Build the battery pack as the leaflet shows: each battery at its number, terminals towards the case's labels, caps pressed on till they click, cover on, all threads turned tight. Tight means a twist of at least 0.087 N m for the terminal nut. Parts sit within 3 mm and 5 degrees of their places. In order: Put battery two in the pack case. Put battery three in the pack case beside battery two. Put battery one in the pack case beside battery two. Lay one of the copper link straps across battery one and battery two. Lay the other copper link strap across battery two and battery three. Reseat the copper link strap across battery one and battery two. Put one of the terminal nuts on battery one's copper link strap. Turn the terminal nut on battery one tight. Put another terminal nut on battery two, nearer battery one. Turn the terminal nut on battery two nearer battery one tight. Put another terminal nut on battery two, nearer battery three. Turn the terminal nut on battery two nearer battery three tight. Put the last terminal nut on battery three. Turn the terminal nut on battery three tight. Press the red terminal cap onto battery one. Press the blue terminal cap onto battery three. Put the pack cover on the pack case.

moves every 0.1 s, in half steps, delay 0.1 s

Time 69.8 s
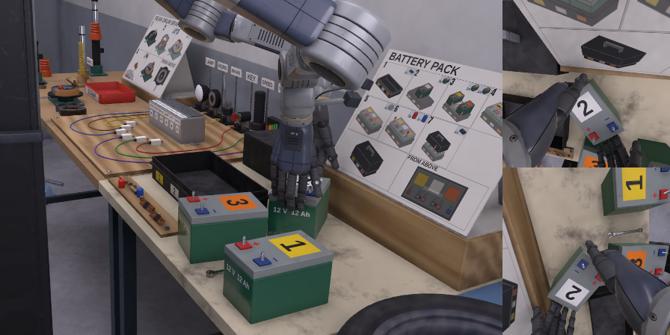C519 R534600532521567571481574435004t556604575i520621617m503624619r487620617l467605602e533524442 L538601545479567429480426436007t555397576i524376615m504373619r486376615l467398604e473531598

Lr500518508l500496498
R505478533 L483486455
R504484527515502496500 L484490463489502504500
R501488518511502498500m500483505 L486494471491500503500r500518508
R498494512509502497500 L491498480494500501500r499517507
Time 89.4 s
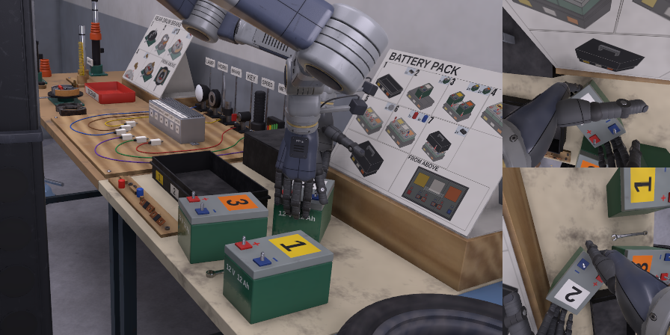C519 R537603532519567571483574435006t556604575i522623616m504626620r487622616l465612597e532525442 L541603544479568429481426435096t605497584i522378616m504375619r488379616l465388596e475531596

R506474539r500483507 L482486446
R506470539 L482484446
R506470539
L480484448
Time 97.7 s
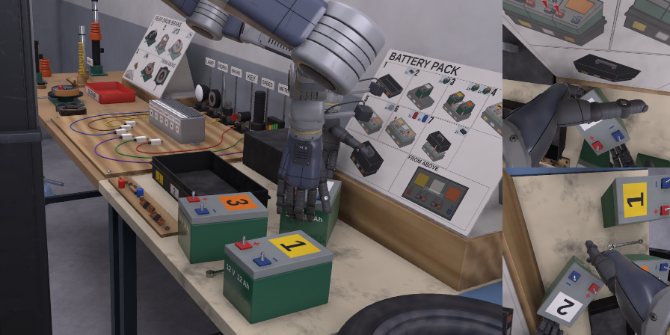C519 R538605523520570569480572433000t556603575i522607624m504609625r487609621l465613596e530524435 L545604547481571433480430432091t605497584i522392623m503391625r488391621l465388596e478530593

Li498504501m502507502
Li498502501m502505502
Li498499500m502503501
R499498496 Li498496498m502502500
R497498495 Li498497498m502501499
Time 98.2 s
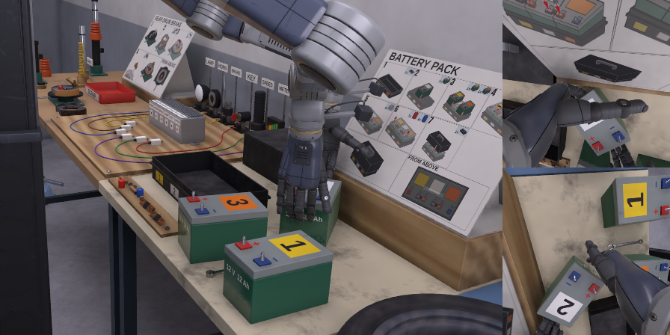C519 R538605523520570569480572433000t556603575i522607624m504609625r487609621l465613596e530524435 L545604547481571433480430431091t605497584i521392623m504391626r487391621l465388596e478530593

Li499495497m501502499
R498498498 L494502487i500493497m500503500
Li502493497m499505501r501500499
Li503495498m499507503
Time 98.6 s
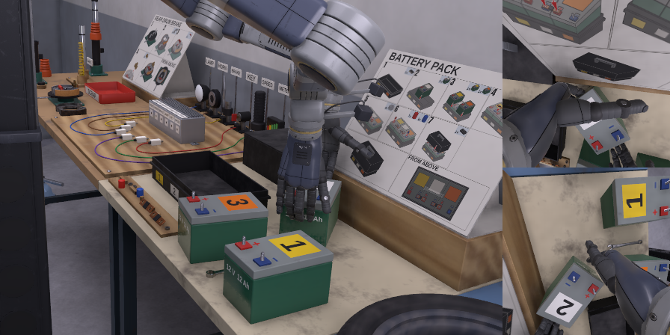C519 R538605522520570569480572433000t556603575i522607624m504609625r487609621l465613596e530524435 L545605546480571432480430432094t605497584i520387621m505388623r487390621l465388596e478530592

R500500502 L495500493i502503501m499509504r501501499
R503500509 L498500500i500506503m499508505r501502500
R504498515 L499502504i499506503m499508504r500501501
R504498515 L499502506m499508503
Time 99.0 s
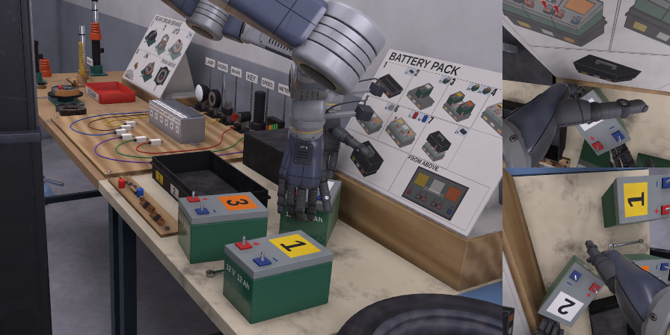C519 R538605524520570569480572433000t556603575i522607624m504609625r487609621l465613596e530524436 L545605547480571432480429432092t605497584i522388622m503391626r488391620l465388596e478530592

R502500511 L499500506m500506501r499499501
Lm501502499
Lm502496496
Lm502493495
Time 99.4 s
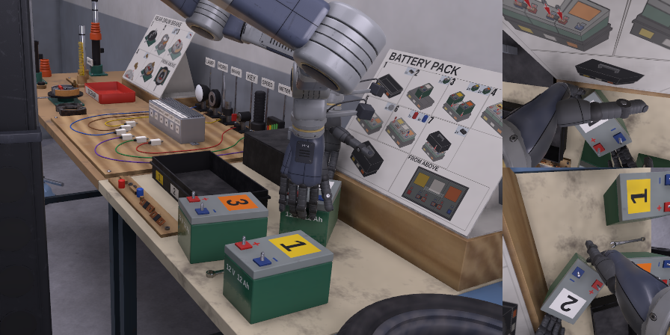C519 R539605526520570569480572433000t556603575i522607624m504609625r487609621l465613596e531525438 L546605548480570431480428433089t605497584i521391623m504394627r487390621l465388596e478530593

Lm502492495
Lm502490496
Lm501491498
R499500506 Lm500494500
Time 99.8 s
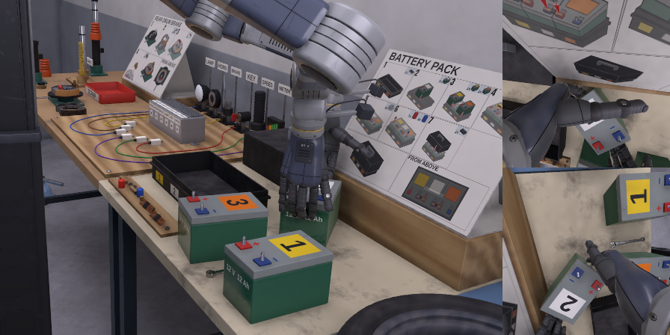C519 R539605525520570569480572433000t556603575i522607624m504609625r487609621l465613596e531525438 L545605547480569431481428433093t605497584i522391623m505388623r487390621l465388596e478530592

Li500501501m499499502
Li499502501m499504504
Li500501500m499508504
Lm500511503
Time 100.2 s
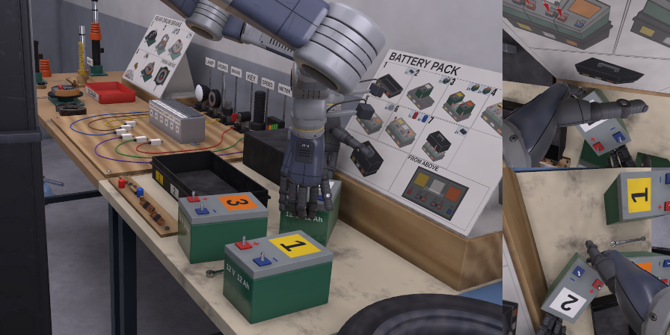C519 R539605526520570569480572433000t556603575i522607624m504609625r487609621l465613596e531525439 L546605548480570431481428433092t605497584i521393624m503388626r487390621l465388596e478530592

Lm500507500
R499502506500500498500 L495500493i500499500m501500498
R502504514502502498500 L492502485498502500500i500503501m501496496
R505502519506500499500i500502499 L491504478494502501500i500504502m502494495
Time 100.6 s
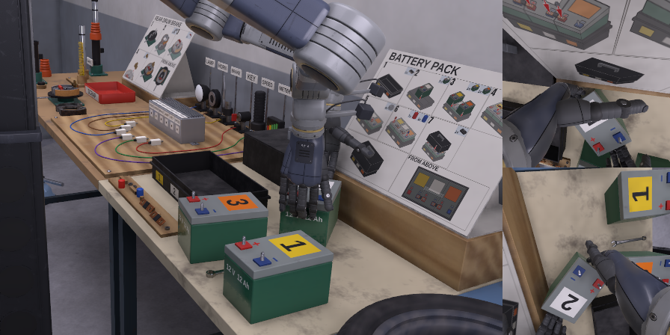C519 R539605527521569569481572433000t556603575i522608623m504610625r487609621l465613596e531525439 L545605547480570431480428433090t605497584i521392623m504392625r487390621l465388596e478530593

R505500521509500497500i500501499 L492502474491502503500i501500500m502495496
R506502527m501496502 L489502468i501505502m501497499
R507502532509500497500i500499500m501492504r500498501 L488504464i501508503m500502504r500503500
R508502536513498496500m501490505r500495502 L488506462489502502500i501508504m500506505r501507502
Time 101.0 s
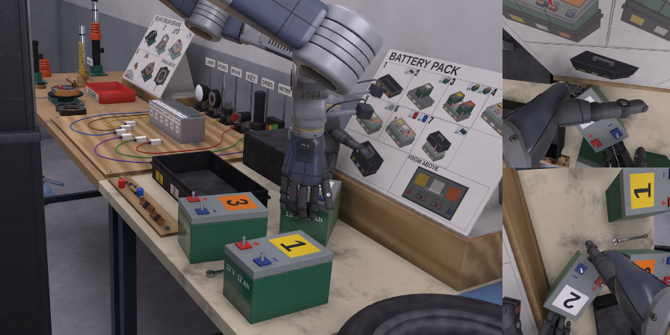C519 R540605529521570569480572433000t556603575i521613621m504615623r487613620l465613596e531526441 L545605545480570431480428433096t605497584i521384620m505383620r487385619l465388596e478530592

R510504538517498495500i500496502m501488505r500491503 L488506460485502504500i502509504m499506505r501511503
R510504536i500493503m501484504r500486504 L488506460483502505500m498510505r501517505
Rm501482504r500483505 Li502510505
Ri500492504
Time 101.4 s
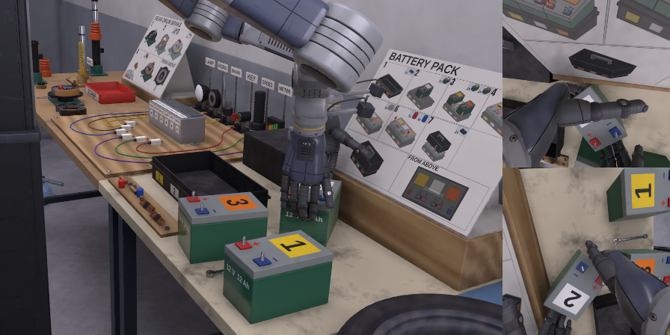C519 R540605530520570568481571432000t556603575i521616619m504619623r487615619l465613596e532525443 L545604544480570431480428433096t605497584i521383619m504379622r487384618l465388596e479531591

Ri500493503
R509502534r500483505
R510500538523502494500r499483505 L485506455481502505500
R511498542526502492500 L484504449479502505500
R511496542i500493503r499483505 L482502446
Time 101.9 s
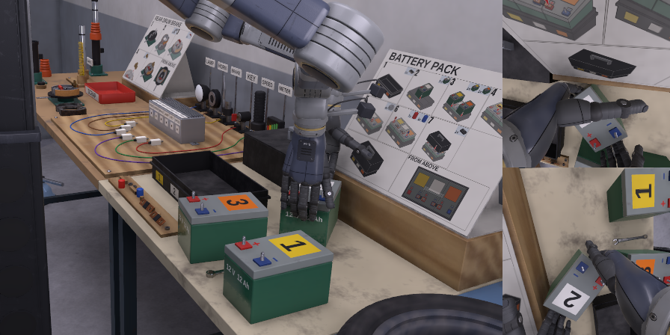C519 R540605530519570568481571432000t556603575i521617619m504619622r487615619l465613596e532525443 L545605544480570432480429433096t605497584i521383619m503379622r486384618l465388596e479531591

R511494542524502492500r499483505 L482502448477502504500
R509490542i500492503 L484500451
R510486538i500492504r500482506 L484498451479502507500
R508482536i500492504 L484494451
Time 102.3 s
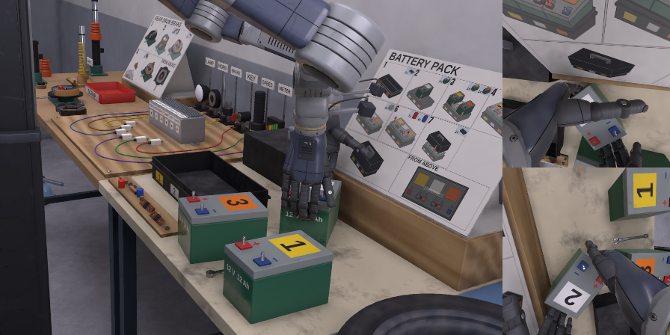C519 R540605530519570569481572433003t556603575i521620617m504622620r486618617l465613596e532525443 L545604544480569431480428434096t605497584i520380617m503376621r486382617l465388596e478531591

R508480536i500492504 L484492451
R508478536i500492504 L483490453m500515506
R509476534521502493500i500492504 L483488453r502520507
R507476534i500492504 L483490453481502503500
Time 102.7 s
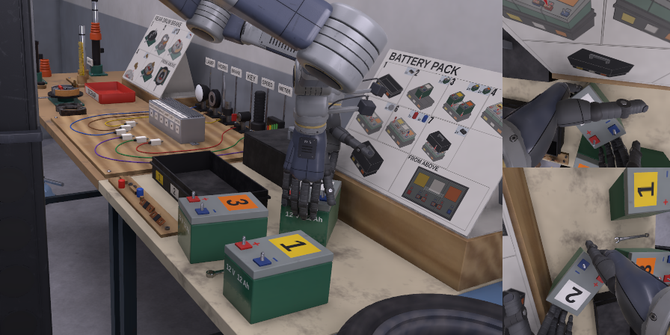C519 R541604531520568570482573434006t556603575i521623615m504626619r486621616l465613596e532525442 L545603544479568430481427435096t605497584i521379617m503375621r486380616l465388596e478531592

Ri500492504
Ri500492504
Ri500493504
hold
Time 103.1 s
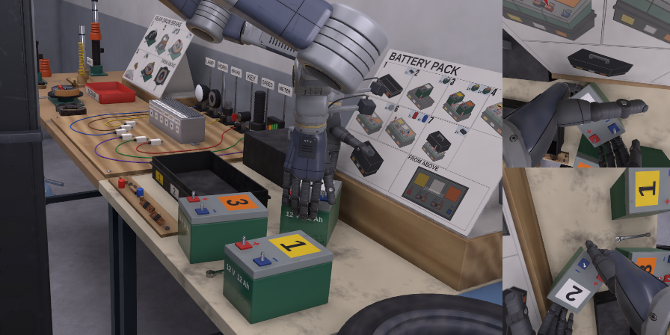C519 R541603531520567572483574436008t556604575i521625614m503628619r486623615l465613596e532525441 L545603544479567429480426435096t605497584i521378616m504373620r487379616l465388596e478531592

R506482535i500493504 L484492451
R508482538 L482492448
R508480538i500493503 L482490448
R508478538 L482488448e506502491
R508476536i500493504 L484486449
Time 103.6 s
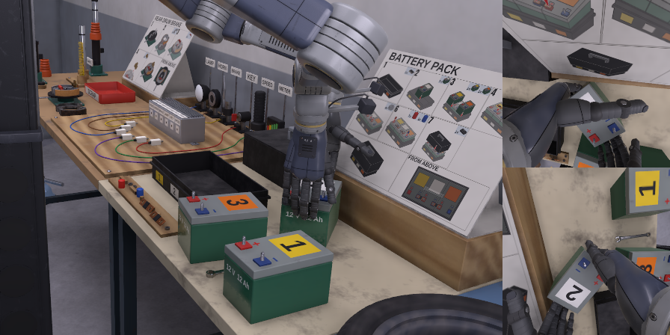C519 R541603531520567571483574435009t556603575i521626613m503629618r486624614l465613596e532525441 L545603543479568430480426435096t605497584i521377616m504372620r487378615l465388596e478531592

R506474535i500493504 L484484449
R506474535i500493504
Ri500493504
Ri500493504
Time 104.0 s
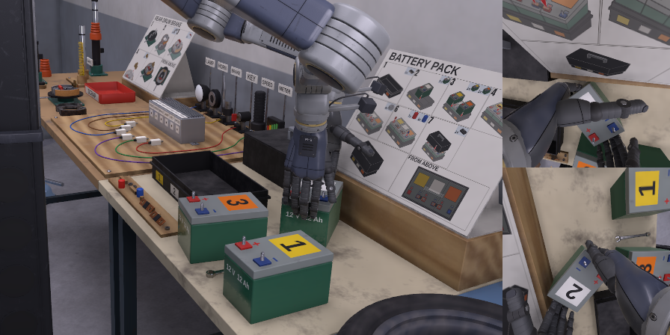C519 R541602532520567572482574435011t556603575i521627612m503631617r486625613l465613596e532525441 L545602543478567429480426436096t605497584i522377615m504371620r488377615l465388596e478530593

R506476535i500493504
Ri500493504
R508476538 L480488450
R508476540i500494504 L480486448
hold
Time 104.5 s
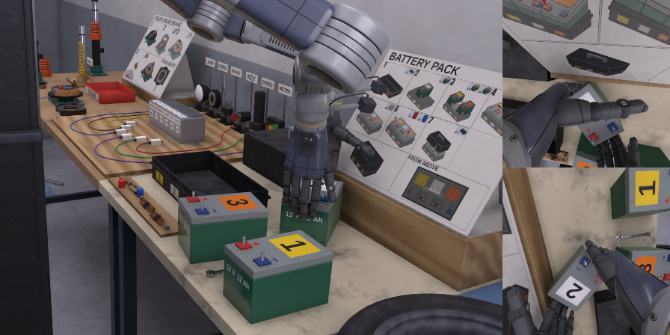C519 R541602532520567572482574435012t556603575i521628611m503632616r486626613l465613596e532525441 L545602543479567429480426436096t605497584i522376615m505371619r488377614l465388596e478530593

R508472538i500493504 L480484448
R508470538i500493504 L480480448
R508468538i500493504 L480478450
R510470538 L480480450
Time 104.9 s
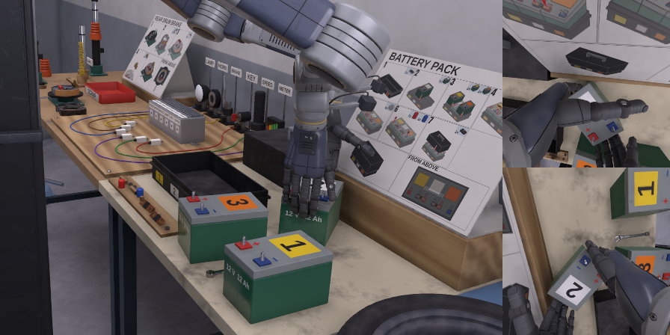C519 R541602532520567571482574435013t556603575i521629610m503633616r485627612l465613596e532525442 L545602542479567429480426436096t605497584i523376615m505370619r488376614l465388596e478530593

Ri500494504
hold
Ri500494503
hold
L480486450
R508474540
R508472540 L480482448
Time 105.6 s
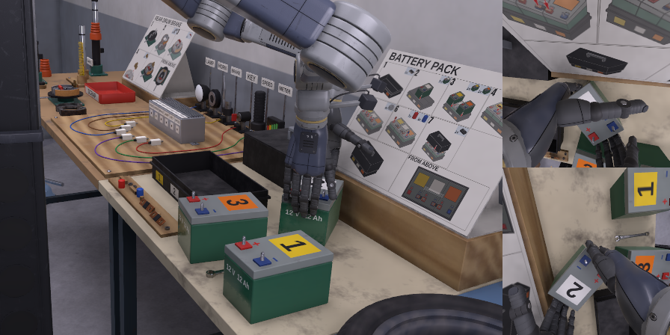C519 R541601532520567571482574435013t556603575i521630609m503634615r485628612l465613596e532524442 L545601542479567429480426436096t605497584i523375615m505370619r488376614l465388596e478530593

R508468538 L480480448
R510464538 L480476448
R510464538i500494503 L478474450
hold
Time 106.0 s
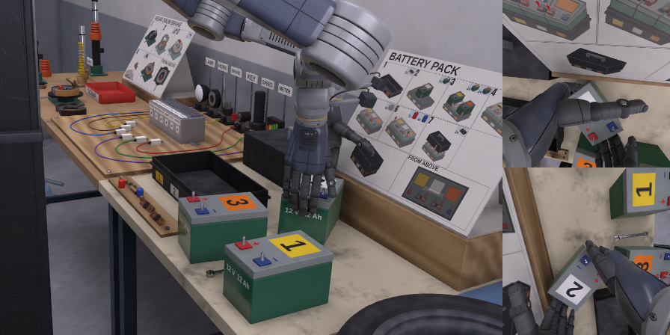C519 R541600532520567571482574435014t556603575i521630609m502634615r485628611l465613596e533524442 L545600542479567429480426436096t605497584i523375614m505370619r488375614l465388596e478530593

R508472538
L480486450
R510474538
R510474538i500494503
R510468538 L480480450
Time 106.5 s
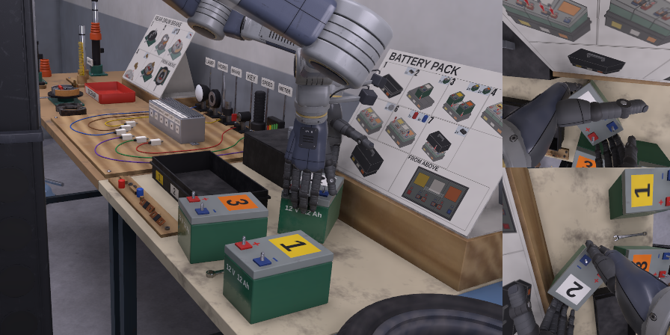C519 R541599532520567571482574435014t556603575i520630608m502635615r485628611l465613596e533523442 L545599542479567429479426436096t605497584i523375614m505370619r488375614l465388596e478529594

R510460538 L480472450
R510456538517504495500 L480466450
R508456538 L478466450
R508458538i500494503 L478468450
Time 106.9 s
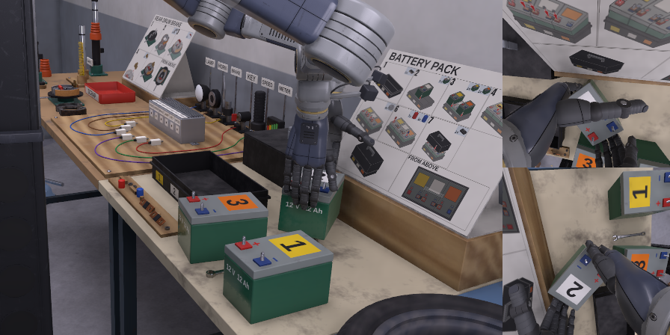C519 R541596532520567571482574435014t556603575i520630607m502635615r485629611l465613596e533522441 L545596542479567429480426436096t605497584i523375614m505369619r488375614l465388596e478529594

R510458538l500501499 L480468452
R510458538l499503498 L480468450
R510460536 L480472450
Rl500500499 L478478450
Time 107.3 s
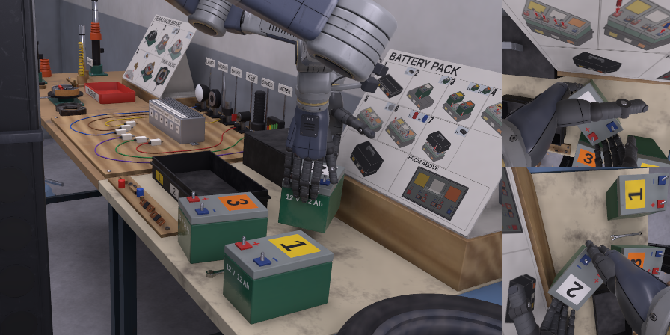C519 R541592532520567571482574435014t556603575i520629607m502635615r485629611l464614595e534520441 L545592542479567429479426436096t605497584i523375614m505369619r488375614l465388596e478527595

Ri500494503l500498502
hold
hold
R508468538 L480478450
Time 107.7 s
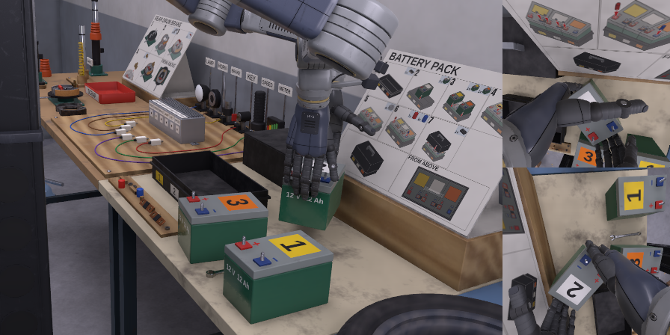C519 R541592532520567571482574435013t556603575i520629607m502635615r485629611l464614595e534520441 L545592542479567429480426436096t605497584i523375614m505369619r488375614l465388596e478527596

R508460538l501499501 L480472450
R510456536i500494503l501500500 L480468452
R510456536l501502498 L478466452e509492493
R510456536l500504496 L480466452485502504500
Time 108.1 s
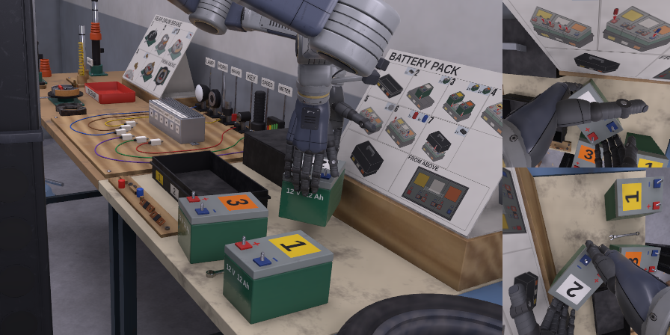C519 R541589532520567571482574435013t556603575i520629607m502635615r485629611l465613596e534519441 L545589542479567429480426436096t605497584i523375614m505369619r488375614l465388596e478527596

R494496499500500500500l500504496 L494496499500500500500
Ri500494503
Rm501474508r501479508 Li500511506m499514505
Rm500492502
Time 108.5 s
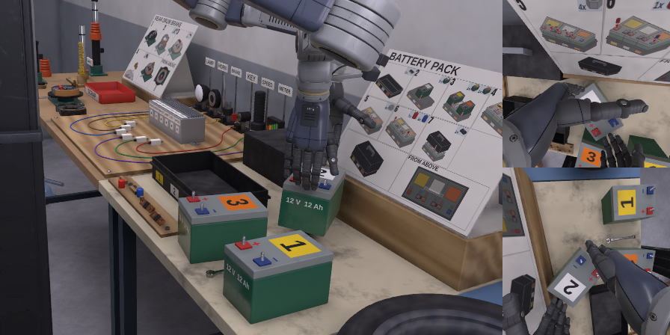C519 R540588531519569570483573434000t556603575i520623609m505610625r486606622l465614595e535518441 L544588543479569431478427435095t605497584i523389622m503385625r488394622l465388596e479525597

hold
hold
Rl499503497
hold
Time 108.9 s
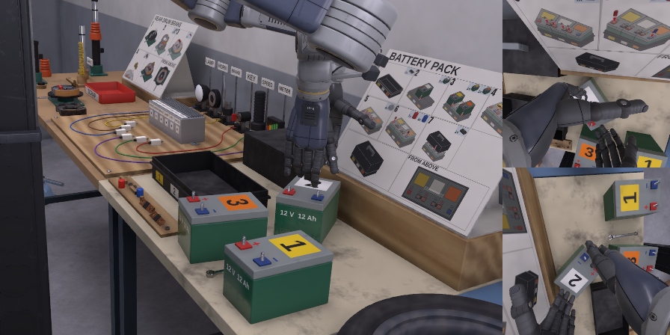C519 R541588532520567571482574435000t556603575i520623609m505602627r486601623l465614595e535518441 L544588542479567429480426436091t605497584i523393624m503389627r488400623l465388596e479525596

hold
hold
hold
Li499499500m501503500r499491498l499496497
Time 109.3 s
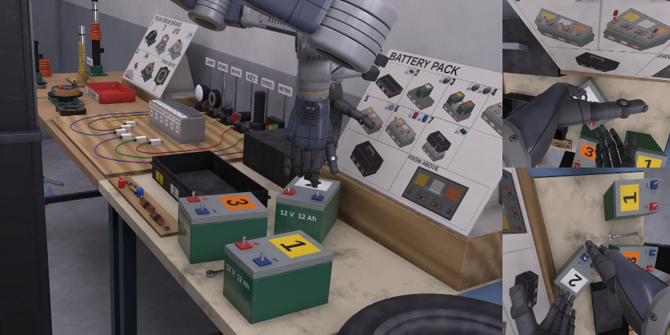C519 R540588532520567571482574435000t556603575i520623609m505602627r486601623l465615594e535518441 L544588542479567429480426436091t605497584i523393624m503389627r488400623l465388596e479525596

Li499497499m501502499r499489497
R498498500 Lm501501499r499489497
Lm500499499
Lm500499499
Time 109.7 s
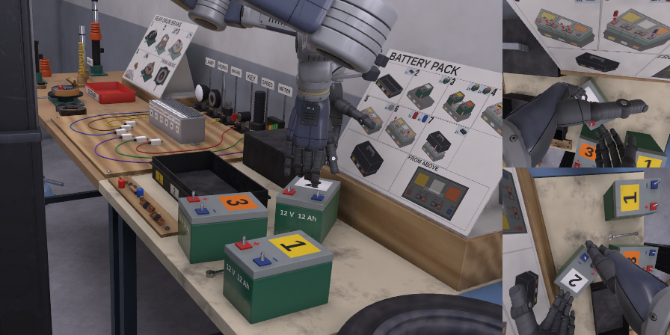C519 R541588532520567571482574435000t556603575i520623609m505602627r486601623l465615594e535518441 L544588542479567429480426436091t605497584i522391623m504391626r487389620l464384593e479525596

Li499499500
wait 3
Ri502495506m500506499r500506498l498504496
Rm499509498r501510497l498502498
Ri501495505m499509498r501510497l499501499
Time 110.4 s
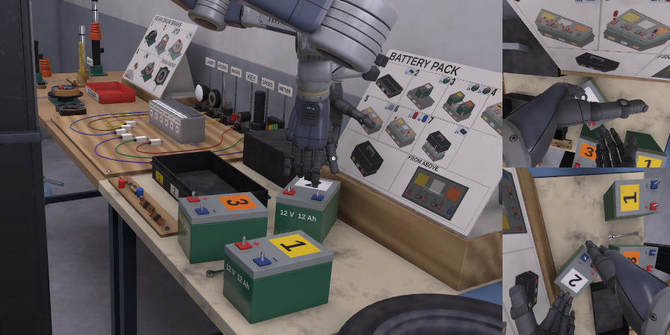C519 R541588532520567571482574435000t556603575i521621612m505605627r486604622l464617593e535518441 L544588542479567429480426436092t605497584i521390622m504391625r487388620l464384593e479525596

Ri500494505m500506498
Ri500494505m500503499r500503499
Ri500494504
Ri500494504
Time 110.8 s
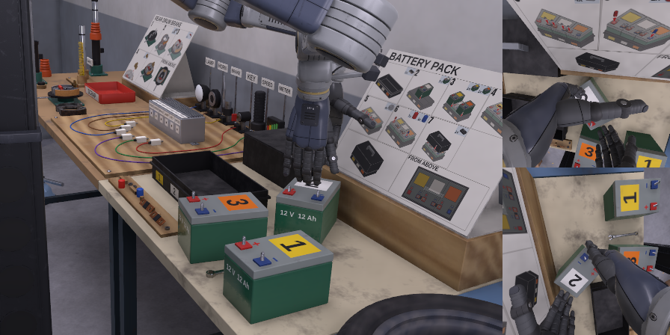C519 R541588532520567571482574435000t556603575i522614619m504613624r487612620l464616593e535518441 L544588542479567429480426436092t605497584i521390622m504391625r487388620l464384593e479525596

Ri499493504
Ri499493504
Ri499493503
Ri500497502
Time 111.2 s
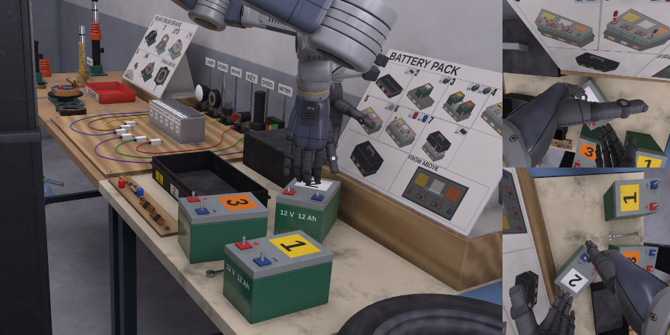C519 R541588532520567571482574435000t556603575i521606623m504613624r487612620l464616593e535518441 L544588542479567429480426436092t605497584i521390622m504391625r487388620l464384593e479525596

Ri500500501
Ri500503499
Ri500504498
hold
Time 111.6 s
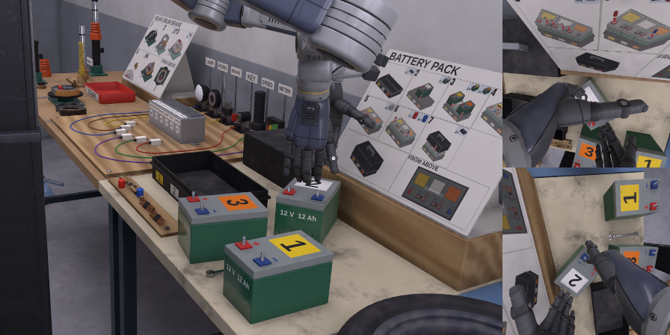C519 R541588532520567571482574435000t556603575i521604625m504613624r487612620l464616593e535518441 L544588542479567429480426436092t605497584i521390622m504391625r487388620l464384593e479525596

R496498499
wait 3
R488498486498506500500 L499498516502504498500
R480500472496510499500 L501500531504508499500
R477506470496510499500 L503508533504508499500
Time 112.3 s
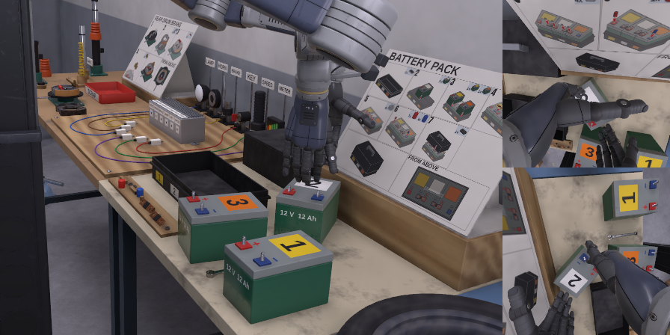C519 R539588530522568570480573435000t556603575i521604625m504613624r487612620l464616593e534518439 L544588544478568430478427436092t605497584i521390622m504391625r487388620l464384593e479524597

R480514476498510502500 L502518527502506498500
R488524486 L500526514502504500500
R495532495 L497530504
R498536500 L496534497
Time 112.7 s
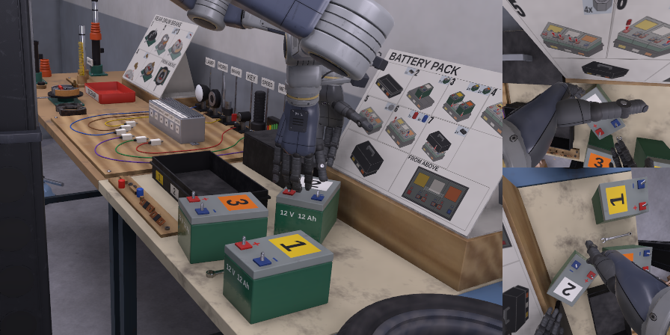C519 R536591526525569568476572435000t556603575i521604625m504613624r487612620l464616593e532520437 L545592549475569433475428435092t605497584i521390622m504391625r487388620l464384593e478525597

R498534502 L498534498
R498534502 L498532498
R498534500 L496532499
R498530502 L498530500
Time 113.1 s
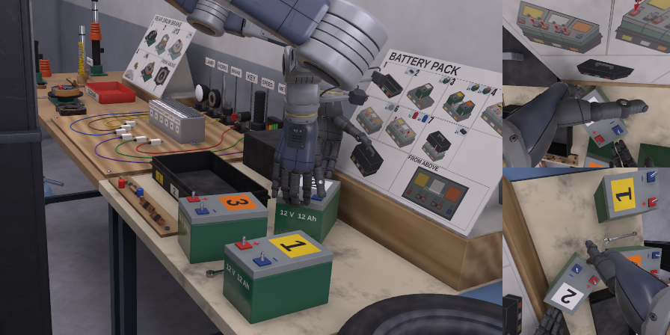C519 R536600526525569568476572435000t556603575i521604625m504613624r487612620l464616593e531525438 L545600548474569433475428435092t605497584i521390622m504391625r487388620l464384593e478529593

R498526500 L496526499
R498516500 L496514499m500499500
L500506502m502496499
Lm502495499
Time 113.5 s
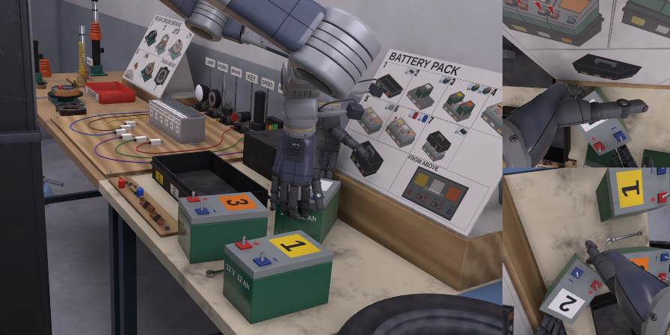C519 R536605526525569568476572435000t556603575i521604625m504613624r487612620l464616593e530526439 L544605548475570433475428435091t605497584i521390622m503392625r487388620l464384593e478530592

Lm503495498
Ri501506498m500497501r500497501 Lm504495497
Lm505496497
hold
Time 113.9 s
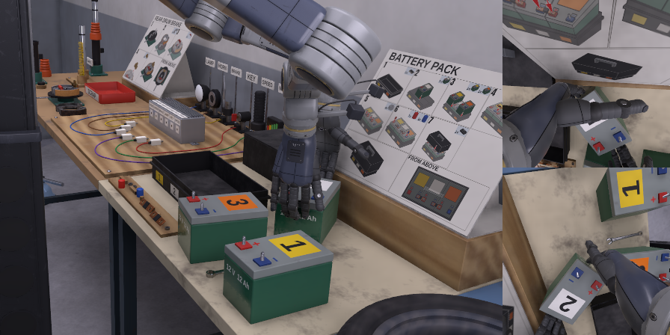C519 R536605526525569568476572435000t556603575i521608623m504611625r487610620l464616593e530526439 L544605548475570433476428435092t605497584i521390622m505390624r487388620l464384593e478530592

Rm500499500 Lm504497498
Lm502497500
Lm501498500
Lm499498501
Lm498500501
hold
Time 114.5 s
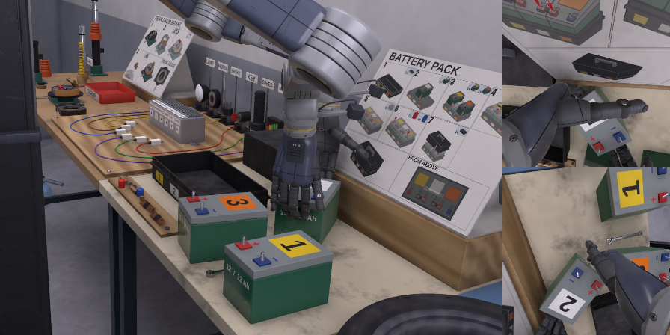C519 R536605526525569568476572435000t556603575i522610622m504610625r487610621l464616593e530526439 L544605548475570433476428435092t605497584i521390622m504390625r487388620l464384593e478530592

Lm499500500
Lm501500499
Lm503500498
Lm505498497
R498500502 L500498502m506496496
